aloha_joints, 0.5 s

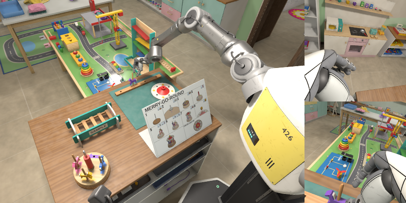R joints 39 93 -99 63 -86 2 -106, 452 -808 132, 32 12 -94, 36 -93 0, 14, tips 15 30 134, 16 72 136, 7 47 80, -11 43 71. L joints 66 58 -27 99 -107 83 -85, 658 137 558, 13 -73 -67, -86 -42 30, 104, tips 9 10 133, 25 -112 135, 7 -113 135, -11 -113 131. Torso joints 848. Base. Camera 541 265 1009, -13 -67 -73, -99 16 3
[1.153, 1.012, -0.479, 1.734, -1.865, 1.441, -1.476, 1.00, 0.009, 0.010, 0.133, 0.025, -0.112, 0.135, 0.007, -0.113, 0.135, -0.011, -0.113, 0.131, 0.688, 1.630, -1.729, 1.108, -1.500, 0.033, -1.843, 0.13, 0.015, 0.030, 0.134, 0.016, 0.072, 0.136, 0.007, 0.047, 0.080, -0.011, 0.043, 0.071, 0.848, 0.000, 0.000, 0.000]

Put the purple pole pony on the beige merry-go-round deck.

[1.157, 1.013, -0.478, 1.733, -1.863, 1.445, -1.475, 1.00, 0.009, 0.010, 0.133, 0.025, -0.112, 0.135, 0.006, -0.113, 0.135, -0.011, -0.113, 0.131, 0.705, 1.535, -1.797, 1.027, -1.550, 0.000, -1.747, 0.13, 0.015, 0.030, 0.134, 0.016, 0.072, 0.136, 0.007, 0.047, 0.080, -0.011, 0.043, 0.071, 0.846, 0.000, 0.000, 0.000]
